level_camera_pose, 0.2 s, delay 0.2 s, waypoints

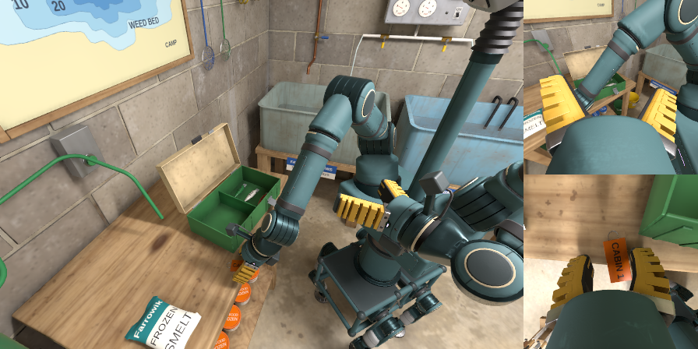R -62 613 376, -50 87 7, 14 0 99, 52. L 174 307 331, -53 7 85, 84 19 51, 87. Camera 639, -1 62 78, 100 1 0
R485653344450587507514500599052 L544577333447507585584519551087

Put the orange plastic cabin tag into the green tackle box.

R492653346450587504508500600051
